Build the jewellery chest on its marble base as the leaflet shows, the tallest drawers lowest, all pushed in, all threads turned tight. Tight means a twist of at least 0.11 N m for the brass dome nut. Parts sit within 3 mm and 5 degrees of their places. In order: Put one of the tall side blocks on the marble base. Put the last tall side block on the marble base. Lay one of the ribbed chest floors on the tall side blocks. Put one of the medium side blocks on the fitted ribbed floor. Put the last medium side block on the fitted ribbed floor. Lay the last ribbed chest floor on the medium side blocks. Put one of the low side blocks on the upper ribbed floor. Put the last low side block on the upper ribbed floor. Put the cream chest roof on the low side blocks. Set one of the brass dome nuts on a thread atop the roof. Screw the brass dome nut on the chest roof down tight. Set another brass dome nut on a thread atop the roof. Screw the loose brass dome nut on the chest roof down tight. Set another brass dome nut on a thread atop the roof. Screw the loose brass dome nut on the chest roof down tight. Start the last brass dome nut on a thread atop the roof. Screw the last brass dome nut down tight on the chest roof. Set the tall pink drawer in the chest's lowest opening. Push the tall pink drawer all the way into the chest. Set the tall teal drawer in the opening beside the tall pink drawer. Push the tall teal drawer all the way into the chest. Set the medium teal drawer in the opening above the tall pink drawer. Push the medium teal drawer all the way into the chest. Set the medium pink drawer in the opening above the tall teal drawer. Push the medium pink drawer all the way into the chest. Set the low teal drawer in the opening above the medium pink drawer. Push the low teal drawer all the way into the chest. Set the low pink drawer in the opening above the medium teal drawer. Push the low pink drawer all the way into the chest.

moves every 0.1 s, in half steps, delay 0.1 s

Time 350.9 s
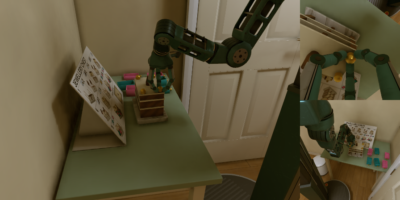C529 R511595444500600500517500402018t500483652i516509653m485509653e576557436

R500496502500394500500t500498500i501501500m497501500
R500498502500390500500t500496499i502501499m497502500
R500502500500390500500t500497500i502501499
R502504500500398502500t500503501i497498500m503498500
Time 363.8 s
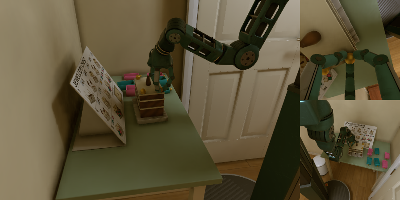C529 R511595444500600499558499418015t500485652i514508652m485509652e584560438

R500498500502586500500t500506497i492495496m508495496
R498498500500544500500t500501500i500500501m500500501
R498498500500488500500t500499500i501500500m499501500
R498496502500434500500t500499500i501501500m498501500
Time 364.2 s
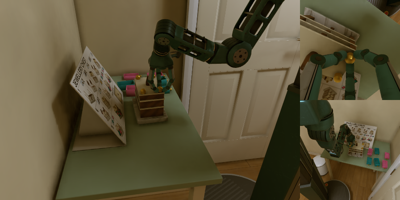C529 R511595444500600500514500401018t500483653i515509653m484509653e576557436

R498496502500400500500t500498499i501501499m498501499
R498498502500390500500t500498499i502501499m498501499
R498500500500390500500t500497500i502501499m497501500
R502502500500392500500t500498500m498501500
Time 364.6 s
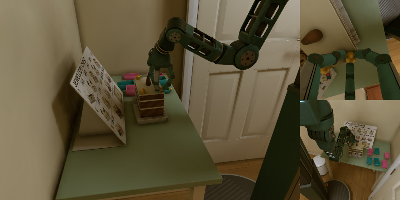C529 R510594444501600500575499434023t500481652i517510652m482510652e584560438

R504502500500416502500t500504500i496498500m503498500
R502502500500458502500t500504500i496498500m504498500
Rt500504500
R502502500t500499500i499500500m501500500
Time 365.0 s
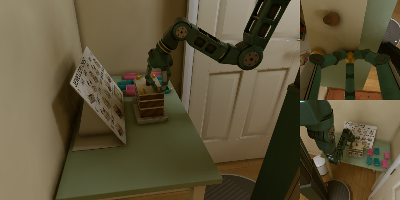C529 R511595444500600500597500477020t500483652i516509653m484510652e589561441

R500500500500526500500t500504498i494496497m506497497
R498500502500568498500t500509495i488493493m512493493
R498498502500598498500t500513494i484491491m516491491
R498498500500608500500
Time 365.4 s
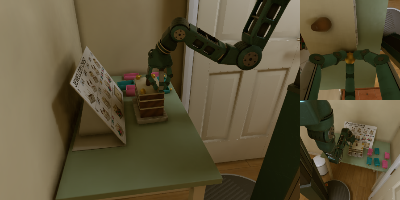C529 R511595444501600499585499448017t500484651i514508652m485509652e588561440

R500498500500610502500
R500498498500610500500
R500498498502586500500t500505497i493496496m507496496
R500498498502542500500t500501500i500500501m501500500
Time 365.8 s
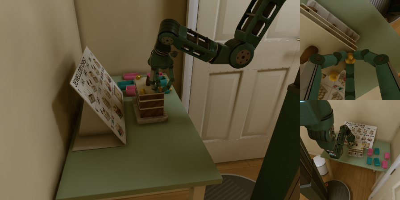C529 R511595444500600499522499403016t500484651i514508652m485509652e579558437

R498498500500488500500t500499500i501500500m499501500
R498496500498434498500t500499500i501501500m499501500
R498496502498400500500t500498500i501501499m498501500
R498498502500390500500t500499499
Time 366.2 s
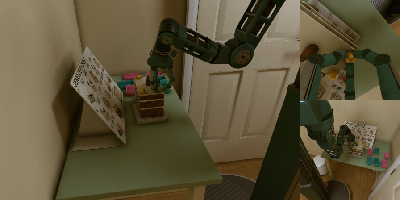C529 R511594444501600499543499409021t500482652i517510653m484509652e578558437

R500500500500390500500
R502502500500390502500
R504502500500416502500t500502501i501500500m503498500
R502502500500458502500
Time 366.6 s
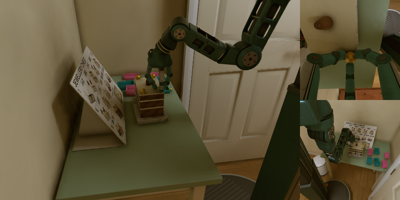C529 R511595444501600500594499467022t500481651i517510652m483510652e587561440

Rm503498500
R502502500i498499500m502499499
Rt500503498i493496497m506496497
Rt500504498
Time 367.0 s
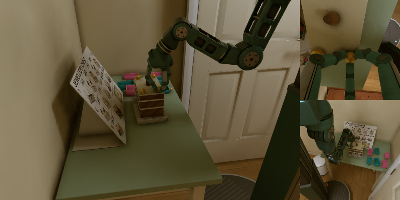C529 R511595444500600500597500477020t500483652i517510652m485509652e589561441

Rt500505498i493496498m507496497
Rt500507497i493496497m508495496
R500500502500508500500t500509497i491494496m511494495
R498498502500544498500t500508496
R498496502500586498500
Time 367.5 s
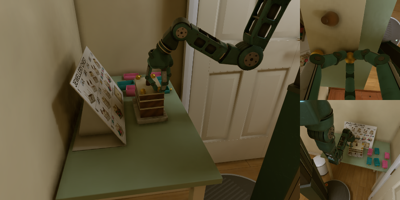C529 R511595444500600499596500471017t500484652i515508651m485508652e589561441

R498498502502606500500t500509496i491494495m511493494
R498498502502610502500t500510495i489493494m513492493
R500498502502610500500t500511495i487492493m514491492
R500500500500602500500t500509496i490494495m511493494
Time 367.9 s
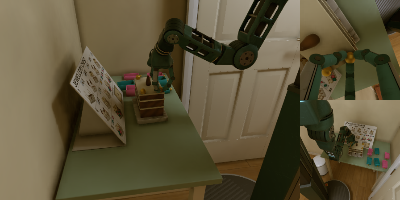C529 R511595444500600499549499413016t500484652i515508652m486508652e583559438

R500500500500564500500t500503498i497498498m504498498
R500498502500518500500t500499500i501500500m499500500
R500498502500460500500t500499500i501501500m498501500
R500496502500414500500t500498500i501501500m498501500
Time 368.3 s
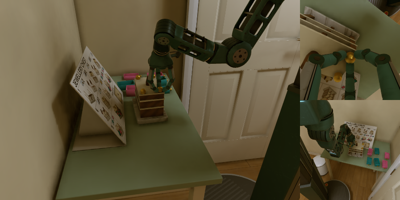C529 R511595444500600499514499401018t500483652i516509652m485509652e576557436

R498496502500392500500t500498500i501501500m498501500
R498498502500390500500
R502502500500390500500
R504504498500396502500t500501500i498499500m502499500
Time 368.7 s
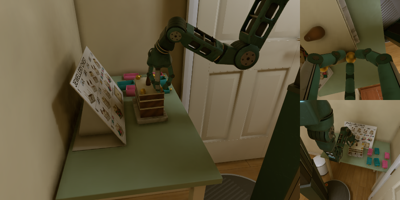C529 R510594444501600499581499441023t500481652i518510652m482510652e584560439

R502502500500436502500t500504500i496498500m504498500
R502502500500478502500
Rt500504500i496498500m499500500
R500500500500508500500t500501499i497498498m504498498
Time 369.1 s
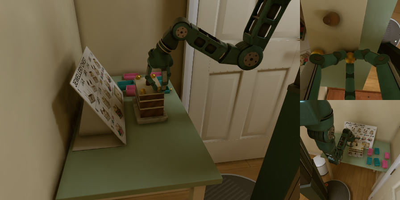C529 R511595444500600500597500477019t500483652i515509652m484509653e589561441

R500500502500546498500t500506497i491495495m510494495
R498498502500586498500t500510495i487492492m515491492
R498498500500606500500t500509496i490494494m513492493
R498496500500610500500t500509496i489494494m514492493
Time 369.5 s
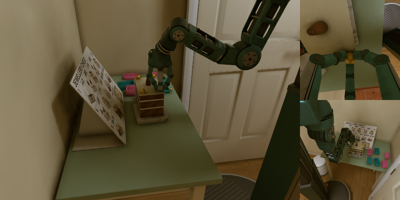C529 R511595444501600499579499439016t500484651i514508651m485509652e587561440

R498498500502608500500t500510495i487493492m516491491
R500498498502602500500t500508496i489494494m513493493
R500498498502566500500t500502499i496498498m504498498
R498498500500518500500t500499500i501500500m499500500
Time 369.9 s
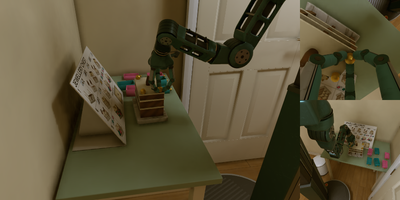C529 R511595444500600500517500401016t500484651i514508651m485509652e577557437

R498496500498460500500t500499500i501501500m499501500
R496496502498414500500t500498500i501501500m498501500
R498496502500392500500t500498500i501501500m498501500
R498498500500390500500
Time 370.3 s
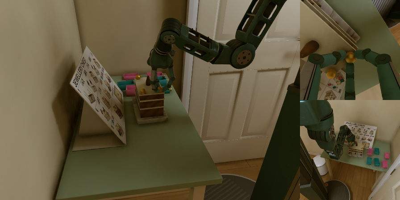C529 R511594444500600499551499414021t500482652i517510652m483510652e580558437

R502502500500390500500i500500499
R504504500500398502500t500501501i498499500m502499500
R502502500500436502500t500503500i501500500m504498500
Rt500504500
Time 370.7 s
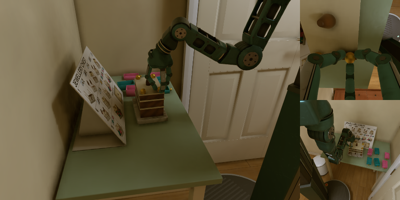C529 R511595444500600500596500473022t500481652i516509652m483510652e588561441

Rt500505500m501500500
R502502500500508500500t500501499i497499499m503498498
R500500502500544500500t500504497i493496497m508495496
R498498502500586498500t500504497i492496497
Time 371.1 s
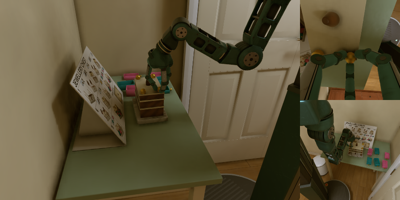C529 R511595444500600500596500471019t500483652i516509652m484509652e589561441

R498498502500606500500t500506497m508495496
R500498502502610500500t500507497i493496497m510494495
R500498500502608500500t500508496i491495495m511493494
R500500500502602500500t500506497i493496496m509495495
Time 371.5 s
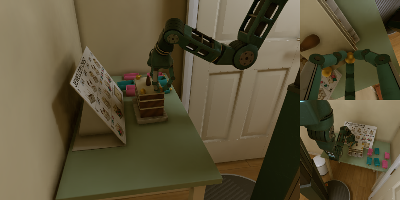C529 R511595444500600499549499413017t500484652i515509651m485509652e582559438

R500500500500566500500t500502499i498499499m503498499
R500498500500518500500t500499500i501500500m499501500
R500496502500458500500t500498500i501501500m498501500
R498496502500412500500t500498500i502501500m498501500
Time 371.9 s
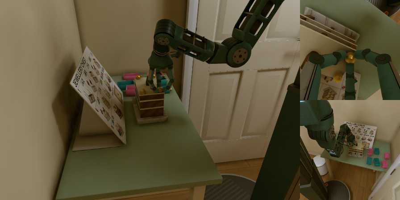C529 R511595444500600500517500401020t500483652i516509651m484509652e576557436

R498498502500394500500
R500498500500390500500t500499500
R502500500500390500500
R504504500500396502500t500501501i500500501m502499500
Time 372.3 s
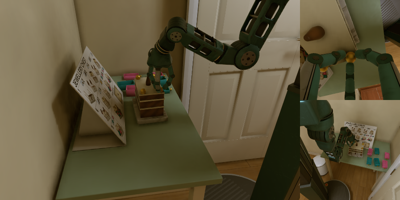C529 R511594444501600500581499441023t500481652i518510651m483510652e584560439

R502504500500436502500t500503501i498499501m504498500
Rt500504501
Rt500505500i496498500m499500500
R500500500500508500500t500500499i496498500
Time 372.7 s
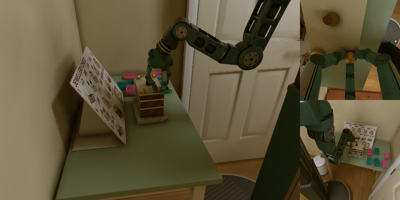C529 R511595444500600500597500476020t500483653i516509652m484509653e589561441

R500500502500544500500t500499499i498499500
R498498502500584498500t500506497i495497497m508495496
R498498500500606500500t500512496i489494494m514492494
R498498498500610500500t500515493i484491490m519489490
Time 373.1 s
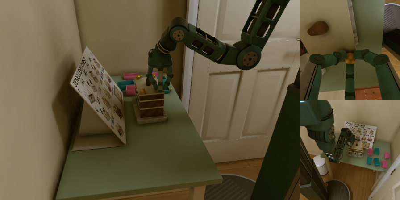C529 R511595445501600500580499440018t500484652i514508652m483510652e587561440

R500498498500610500500t500514494
R500500498502602500500t500510495i488493493m513492493
R498498498502566500500t500503498i496498498m504498498
R498498498500518500500t500499500i501500500m499500500
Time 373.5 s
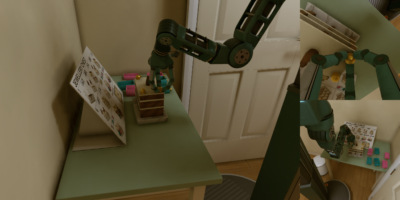C529 R511595444500600500517500401016t500485652i514508652m484509652e577557437

R496498500500460500500t500499500i501501500m499501500
R496496502500414498500t500499500i502501500m498501500
R498496502500392500500t500498500m497501500
R500498500500390500500t500497500i502501500m497502500
